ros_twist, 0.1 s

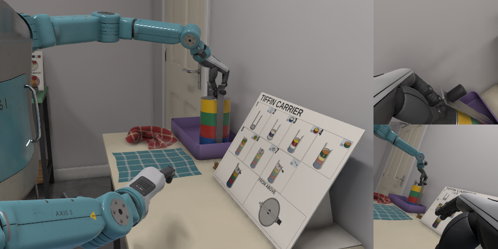R 423 -48 889, 0 72 -70, 59 56 58, 96, tips 15 -11 123, 21 103 125, 4 104 126. L 627 516 1008, 0 0 -100, -91 -42 0, 0, tips 14 -45 123, 22 -50 125, 5 -50 124. Base. Camera 480 -708 1232, 3 96 -27, 100 -3 2

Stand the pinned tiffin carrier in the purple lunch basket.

right_twist: {linear: {x: 0.000, y: 0.000, z: 0.000}, angular: {x: 0.00, y: 0.00, z: 0.00}}
right_gripper: {position: 0.096}
right_thumb: {thumb_x: 0.000, thumb_y: 0.000, thumb_z: 0.000}
right_index: {index_x: 0.000, index_y: 0.000, index_z: 0.000}
right_middle: {middle_x: 0.000, middle_y: 0.000, middle_z: 0.000}
left_twist: {linear: {x: 0.008, y: -0.035, z: -0.017}, angular: {x: 0.00, y: 0.00, z: 0.00}}
left_gripper: {position: 0.000}
left_thumb: {thumb_x: 0.000, thumb_y: 0.000, thumb_z: 0.000}
left_index: {index_x: 0.000, index_y: 0.000, index_z: 0.000}
left_middle: {middle_x: 0.000, middle_y: 0.000, middle_z: 0.000}
cmd_vel: {linear: {x: 0.000, y: 0.000}, angular: {z: 0.00}}
